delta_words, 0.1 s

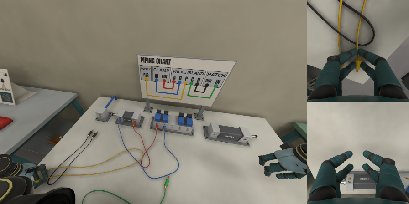R 465 471 113, 0 100 0, -98 0 19, 22, tips 19 -19 131, 19 19 131, -19 19 131, -19 -19 131. L -551 614 103, 0 100 0, 30 0 -95, 0, tips 19 7 132, 19 -8 131, -19 -11 130, -19 12 130. Base. Head 11 43. Camera 629, 0 68 73, 100 0 0

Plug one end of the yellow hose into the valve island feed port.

R left 1 open 1t500499500i500500500m500500500r500500500 L up 10t500472481i500539470m500536475r500464475 B500500500
